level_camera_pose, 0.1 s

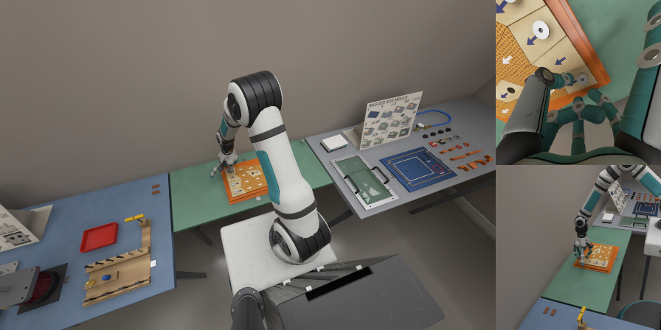R -105 806 522, -2 100 -3, -34 2 94, 33, tips 0 -25 146, 112 -37 129, 14 20 147, -14 20 146, 20 7 93. Base. Camera 867, 0 83 56, 100 0 0
R474701380498600497466502594033t500500500i500500500m500500500r500500500l500500500 B500500500

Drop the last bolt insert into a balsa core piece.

R483701385499600498452501588033t500499500i499501500m500501500r500501500
